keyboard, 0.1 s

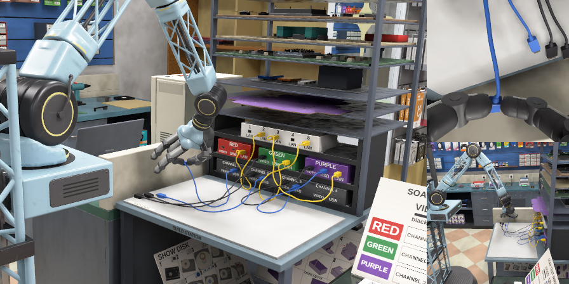R -81 453 1635, -29 84 46, -92 -11 -39, 8, tips 0 -19 158, 30 98 175, 0 13 160, -30 97 175. Base. Camera 579, 1 23 97, 100 -3 0

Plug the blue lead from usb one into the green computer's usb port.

> d8 r7 s7 i1 e4 x8 index 0 -2 1
